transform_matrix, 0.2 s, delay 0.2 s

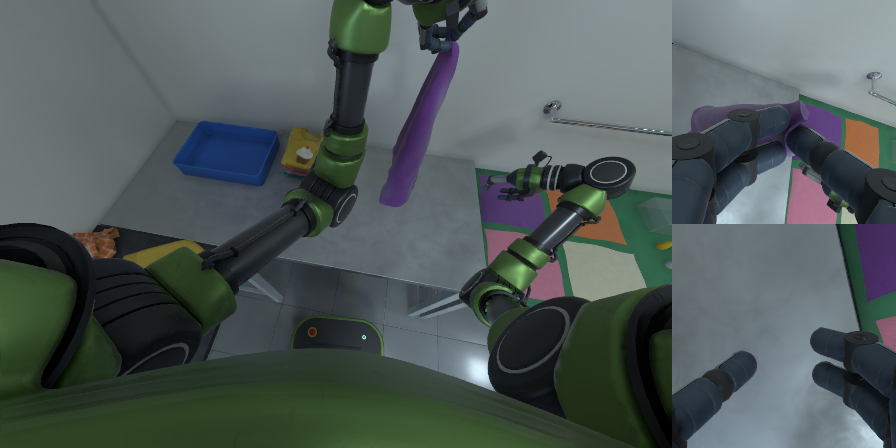R 565 -450 201, 38 11 -92, -24 -95 -21, 32, tips 0 -25 146, 12 24 146, -12 24 147. L 588 -148 582, 61 -38 -70, -4 -89 45, 0, tips 0 10 146, 12 -5 147, -12 -5 146. Base. Head 5 62. Camera 99 3 784, 46 4 -88, 9 -100 0
right matrix: 0.893 -0.236 0.383 0.565 -0.297 -0.949 0.106 -0.450 0.339 -0.209 -0.917 0.201; gripper: 0.032; thumb: 0.000 -0.025 0.146; index: 0.012 0.024 0.146; middle: -0.012 0.024 0.147
left matrix: 0.795 -0.035 0.606 0.588 0.246 -0.894 -0.375 -0.148 0.555 0.447 -0.702 0.582; gripper: 0.000; thumb: 0.000 0.010 0.146; index: 0.012 -0.005 0.147; middle: -0.012 -0.005 0.146
base: 0.000 0.000 0.000
head: 0.089 1.083

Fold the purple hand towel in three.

right matrix: 0.893 -0.236 0.384 0.565 -0.296 -0.949 0.105 -0.450 0.339 -0.208 -0.918 0.201; thumb: 0.000 -0.026 0.145; index: 0.012 0.025 0.146; middle: -0.012 0.025 0.146
left matrix: 0.794 -0.027 0.608 0.585 0.248 -0.898 -0.363 -0.148 0.556 0.439 -0.706 0.563; thumb: 0.000 -0.010 0.136; index: 0.012 0.010 0.140; middle: -0.012 0.008 0.140
